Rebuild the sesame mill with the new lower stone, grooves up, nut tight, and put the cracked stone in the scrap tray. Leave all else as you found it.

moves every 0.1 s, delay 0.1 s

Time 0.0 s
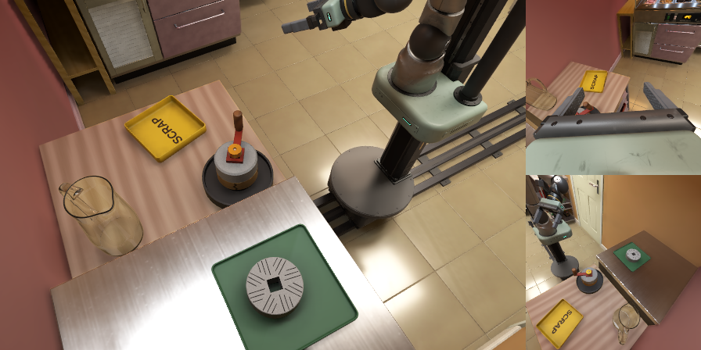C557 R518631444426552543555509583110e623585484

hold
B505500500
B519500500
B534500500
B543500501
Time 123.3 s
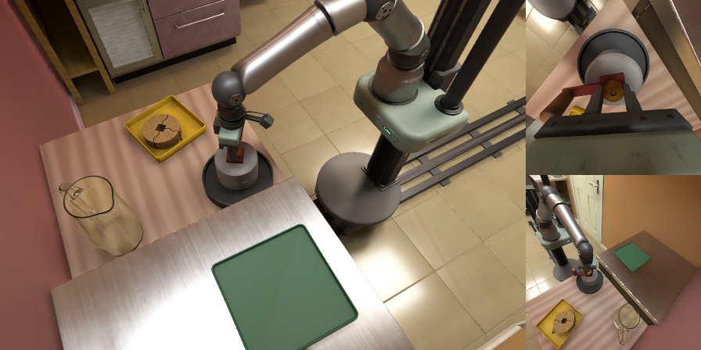C557 R479700396498600501474500404035e557613434

R501500498498555501500
R501500498497554501500
R500500498497554501500e510503487
R500500498497555502500
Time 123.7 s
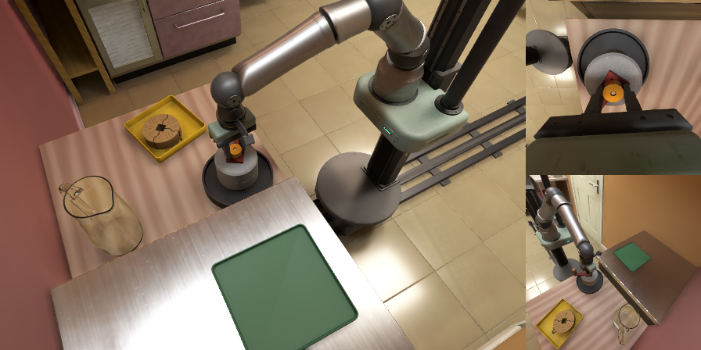C557 R479700397499600502411500454035e559615429

R500500498497556502500
R500500498497556502500
R501500501501486500500
R501500501
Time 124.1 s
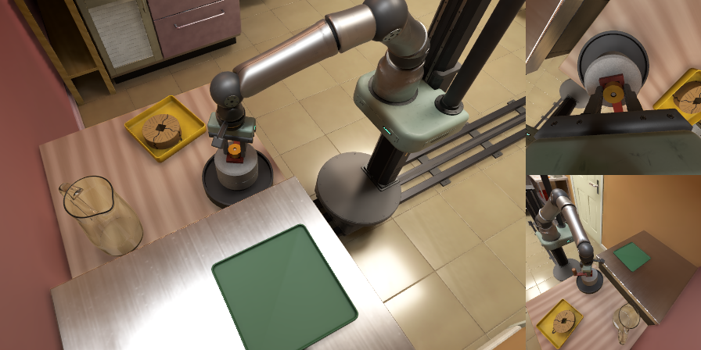C557 R479700396500600500404500529036e562618424

hold
hold
hold
R500500501500521501500
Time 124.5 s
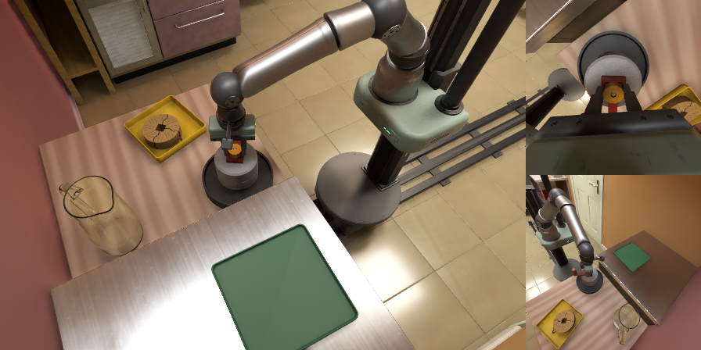C557 R479700396500600501400500497035e561617426

R500500501500542501500
R501500501500550501500
R501500501500549501500
R501500501500541501500
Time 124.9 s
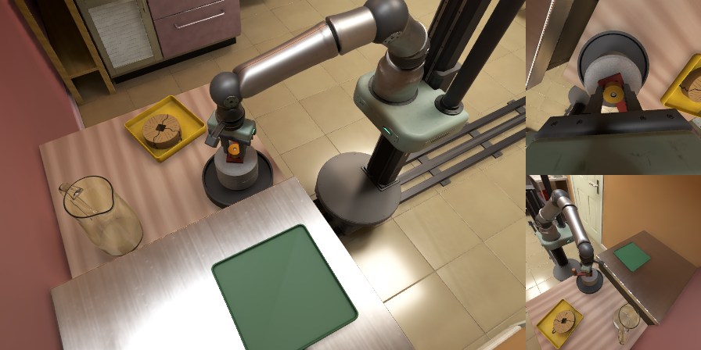C557 R479700396500600501410500544035e562618423

R501500500500488500500
hold
hold
hold
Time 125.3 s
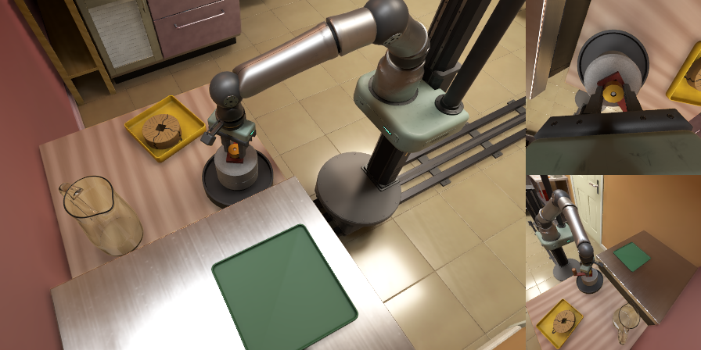C557 R479700396500600501412500547036e562618423

hold
R500500499500518501500
R500500499500535501500
R500500499500541501500
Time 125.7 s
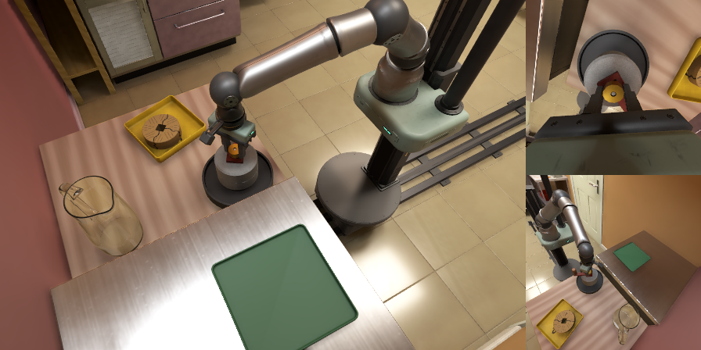C557 R479700396500600501422500562036e563619421

R500500499500539501500
R501500500500527501500
hold
R501500500500508500500
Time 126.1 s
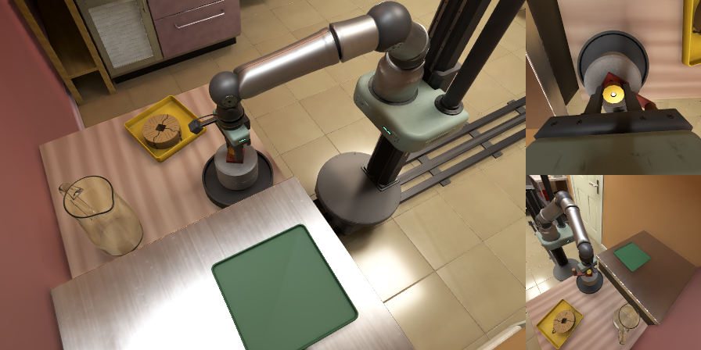C557 R479700396500600501451499587036e564620419

hold
hold
R501500499500506500513
hold
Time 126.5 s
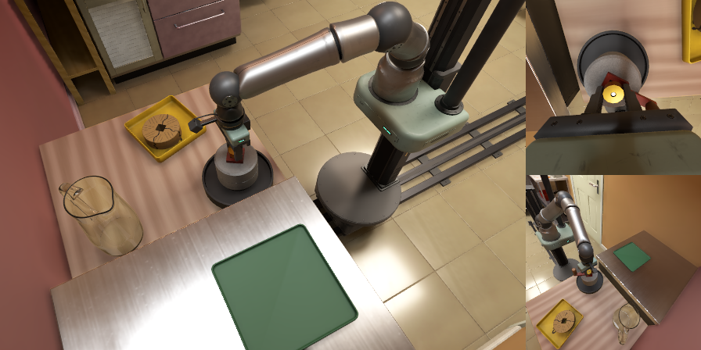C557 R479700396500600501453499588035e564621419

hold
hold
R500498501
R500489501
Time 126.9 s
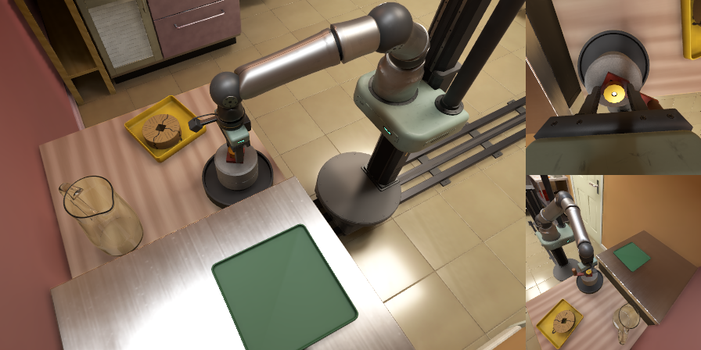C557 R479700396500600501457499590048e564621419

R500478500
R500467500
R501461500500499500500
R506462504500496500500
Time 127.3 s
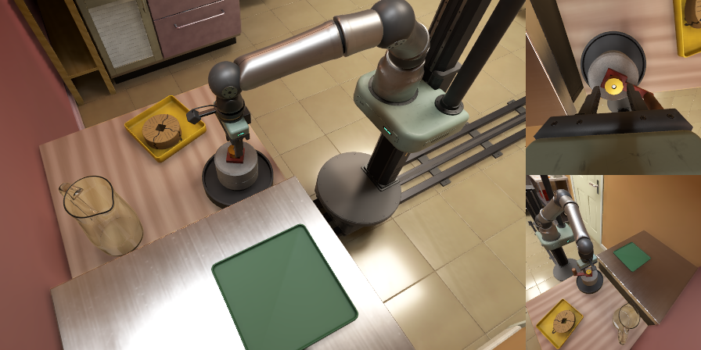C557 R479691396500600501457499590048e565618421

R511466508500493500500
R518474511500490500500
R521482513500488500500
R518488512501490499500
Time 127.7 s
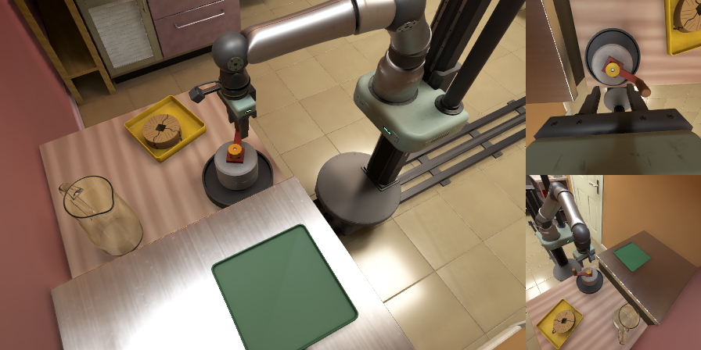C557 R484676399500600501448499586048e570611426

R512493508501493499500
R506498503
R502500501500499500500
hold
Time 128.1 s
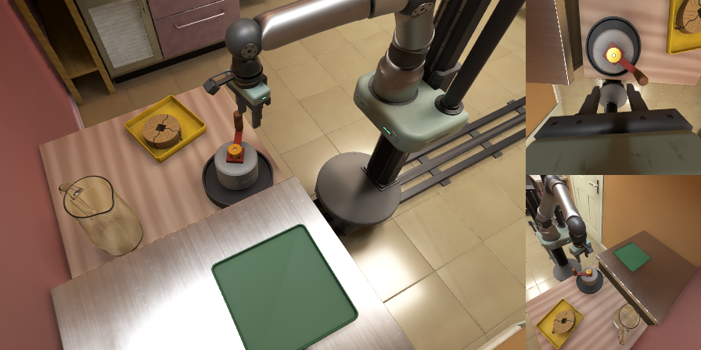C557 R490673403500600501439499579048e575605430

hold
hold
hold
hold
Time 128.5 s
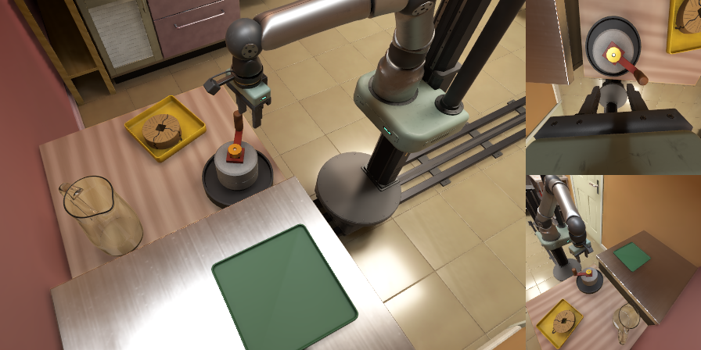C557 R490673403500600501439499579048e575605430

hold
hold
hold
hold
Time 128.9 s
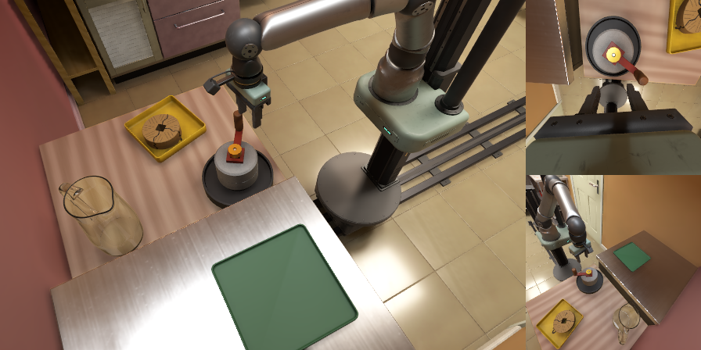C557 R490673403500600501439499579048e575605430

done
